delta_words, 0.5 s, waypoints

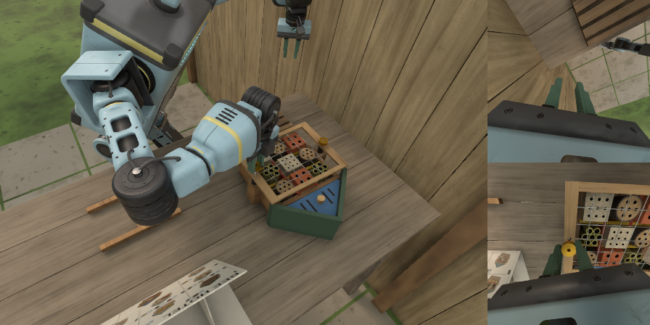R 50 677 547, 1 100 0, 69 0 72, 25. L 187 650 1049, 1 100 0, -99 1 14, 26. Base. Camera 1651, 2 77 63, 100 -2 0

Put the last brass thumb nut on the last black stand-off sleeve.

R right 1 down 12 away 1 close 8 B500500500
